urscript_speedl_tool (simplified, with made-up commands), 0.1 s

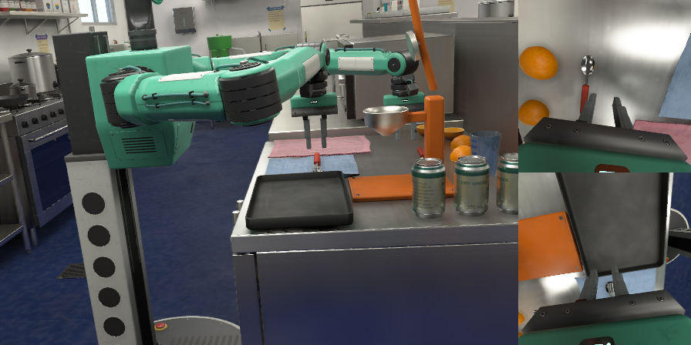R 118 291 1306, 0 100 0, -100 0 8, 26. L 397 341 1529, 3 100 -1, -99 3 16, 32. Base. Camera 408, -2 26 96, 100 8 0

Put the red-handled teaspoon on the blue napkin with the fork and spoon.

right: speedl(in_tool([0.000, 0.000, 0.000, 0.00, 0.00, 0.00]), a=5)
right: rq_move(195)
left: speedl(in_tool([-0.034, -0.141, 0.012, 0.02, 0.00, 0.03]), a=5)
left: rq_move(182)
set_base([0.000, 0.000, 0.00])
